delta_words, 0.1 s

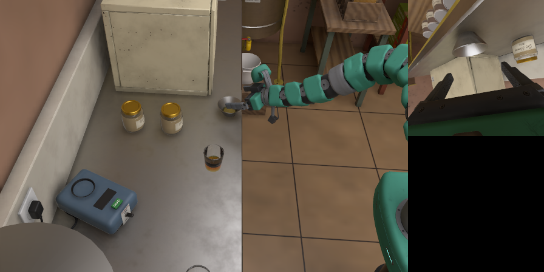R 143 974 1133, -72 48 51, -59 -1 -81, 110. Camera 1075, 1 72 69, 100 -2 0

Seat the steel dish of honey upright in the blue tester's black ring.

R left 2 down 6 away 2 tipaway 0
